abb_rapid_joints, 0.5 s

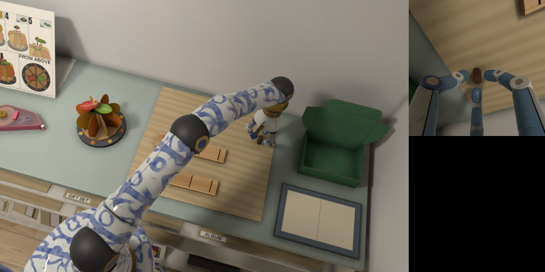R joints 24 62 -21 47 20 74 -78, 599 -328 50, 1 2 -100, 79 62 2, 28, tips 0 -22 146, 19 11 146, -19 11 146. Torso joints 473. Base. Camera -142 -243 1145, 53 8 -85, 25 -97 7
MoveAbsJ [23.9,62.2,-20.5,46.8,20.1,73.8,-77.8], vmax, fine, tool0;
g_MoveTo 28.2;
Set_thumb [0.0,-22.2,146.5];
Set_index [18.9,11.2,146.5];
Set_middle [-19.2,11.0,146.2];
Set_torso [473.4];
Set_base [0.0,0.0,0.0];

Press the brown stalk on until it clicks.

MoveAbsJ [23.9,63.1,-20.3,47.4,20.1,72.3,-77.9], vmax, fine, tool0;
g_MoveTo 11.3;
Set_thumb [0.0,-12.5,146.5];
Set_index [11.5,6.6,146.6];
Set_middle [-12.6,7.6,146.3];
Set_base [-0.1,0.1,0.0];
